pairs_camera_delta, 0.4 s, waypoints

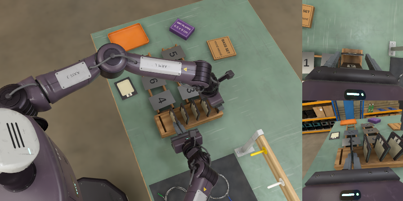R 103 97 1286, -32 -59 74, 93 -32 15, 5. L 261 -9 1287, 37 26 89, 35 85 -40, 82. Camera 1270, 0 -43 -90

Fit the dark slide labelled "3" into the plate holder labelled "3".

R: position x=+0 y=+0 z=+0 rotation rx=-0.1 ry=+0.0 rz=+0.0 grip=-5 | L: position x=-36 y=-31 z=-28 rotation rx=+0.6 ry=+1.7 rz=-0.9
